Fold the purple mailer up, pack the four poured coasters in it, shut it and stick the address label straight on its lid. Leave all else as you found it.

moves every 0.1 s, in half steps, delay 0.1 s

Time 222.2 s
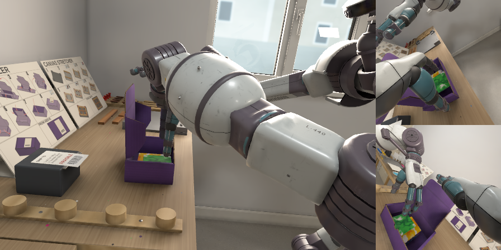C516 R483544471460587469431450447035t573628592i538678619m506690625e577553593 L491564435500600500504500400107t522506653i530378655m506378654e558534324

L499500497
L501500496
hold
hold
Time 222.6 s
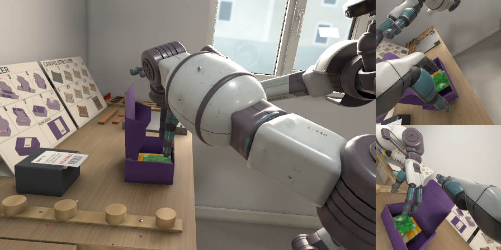C516 R483544471460587470431450447035t573628592i538678619m506690625e576553593 L491564434500600500504500400107t522506653i530378655m506378654e559534324

hold
L483508535507496500500
L468520568512494501500
L466542574510496500500
L472556558506496502500e482532536
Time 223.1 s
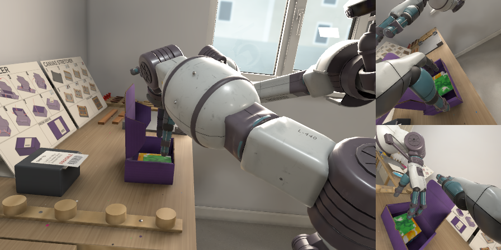C516 R483543471460587470431450447035t573628592i538678619m506690625e576553593 L487567443500600506507506400108t522506653i530378655m506378654e554539331

L485562536503498502500e494526520
L494560515e503528509
L499552504502500501500e508524503
L499538502
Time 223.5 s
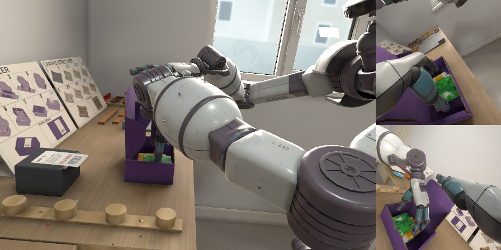C516 R483544471460587470431450447035t573628592i538678619m506690625e576553593 L484578450500600507508507401107t522506653i530378655m506378654e553543334

L498522499
hold
hold
hold
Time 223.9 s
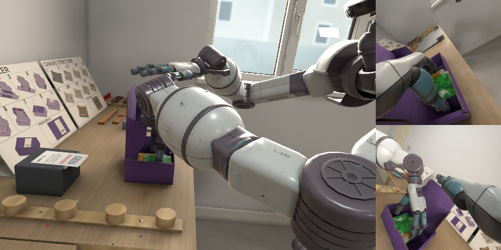C516 R483543471460587470432450447035t573628592i538678619m506690625e576553593 L485583450498600507509507401107t522506653i530378655m506378654e554545334

L506506499503502499500
L514504500501502503500
L513502502501500503500
R500500500 L507500500502500501500
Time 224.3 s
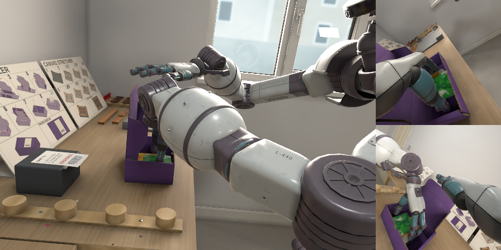C516 R483544471460587470431450447035t573628592i538678619m506690625e576553593 L486583450495600506508506401107t522506653i530378655m506378654e556545332

hold
L500502500
hold
hold
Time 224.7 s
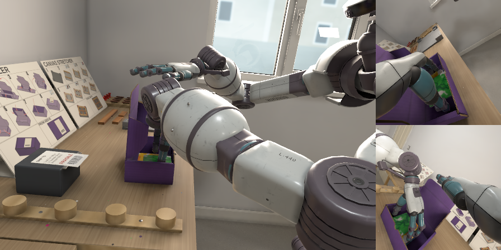C516 R483544471460587470431450447035t573628592i538678619m506690625e576553593 L486583450495600507508507401107t522506653i530378655m506378654e556546332

hold
hold
L502498501
L502500504
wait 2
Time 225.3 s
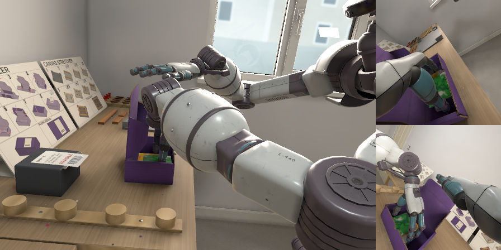C516 R483544471460587470431450447035t573628592i538678619m506690625e576553593 L487583451495600507508507401107t522506653i530378655m506378654e556546332

hold
Lt500498500i500502500m500503500
Lt500494500i500506500m500506500
Lt500491500i500509500m500509500
Lt500490500i500510500m500510500
Lt500489500i500510500m500510500
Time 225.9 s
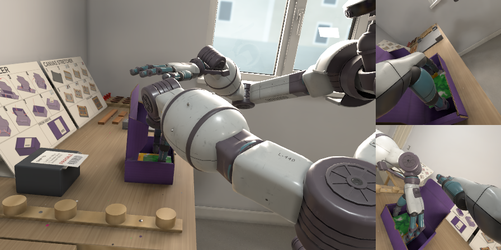C516 R483544471460587470431450447035t573628592i538678619m506690625e576553593 L487583451495600507508507401092t522498653i530386655m506386654e556546332

Lt499496500i500504500m500505500
Lt499500500i500499500m500499500
Lt500495500i500503500m501500500
Li500503500m500501500
Li500504500m500502500
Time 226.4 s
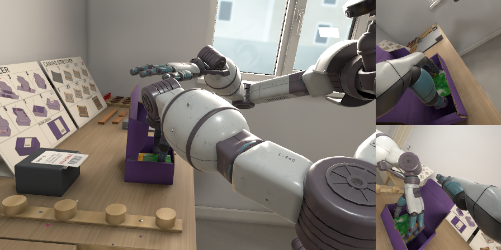C516 R483544471460587470431450447035t573628592i538678619m506690625e576553593 L487583450495600507508507401082t521493653i530391655m506391654e556546332

Lt501495500i500505500m500503500
hold
Lt500494500i500505500m500503500
Lt500493500i500505500m500503500
Lt500492500i500505500m500504500
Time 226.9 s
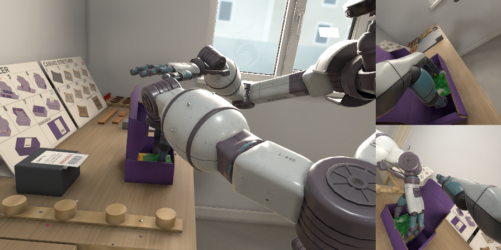C516 R483544471460587470431450447035t573628592i538678619m506690625e576553593 L487583450495600507508507401078t522492653i530393654m506393654e556546332

L498502503t500491500i500506500m500504500
L493502510498502499500t500490500i500506500m500505499
L491502516498504499500t500489500m500506499
L489502519
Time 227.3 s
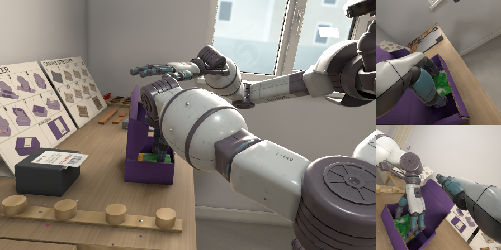C516 R483544471460587470431450447035t573628592i538678619m506690625e576553593 L486583452495600507507508401074t522490653i530397654m506394655e555546333

L488502518499504502500t500492500i500502500m500505500
L489502516499504502500t500493500i500501500
L491502516t500495500m500504500
L494502508
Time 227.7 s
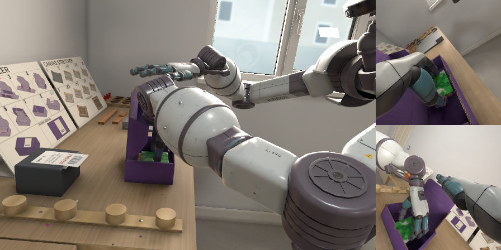C516 R483544471460587470431450447035t573628592i538678619m506690625e576553593 L484583456495600507504508400075t522490653i530396654m506394655e552546337

Lt500496500i501500500
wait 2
Lt500498500m500502500
Lt500499500m500501500
Lt500501500i500499500m500499500
hold
Lt500501500i500498500m500498500
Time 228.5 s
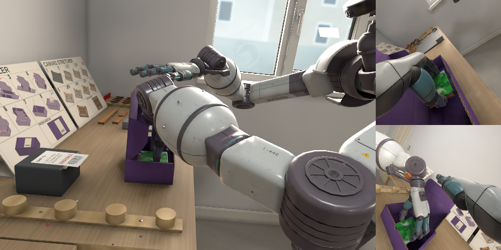C516 R483544471460587470431450447035t573628592i538678619m506690625e576553593 L483583456495600507505508400076t522491653i530396654m506393655e552546338

Lt500502500
Lt500505500i500495500m500495500
Lt500508500i499488500m500491500
Lt500510500i499484500m500487500
Lt500510500i500484499m500485499
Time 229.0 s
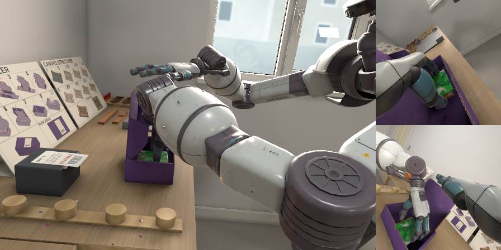C516 R483544471460587470431450447035t573628592i538678619m506690625e576553593 L483583456495600507505507400087t522496653i530390655m506388655e552546338

Li500486498m500493499
Li500497500m500499500
Li500504501m500503500
hold
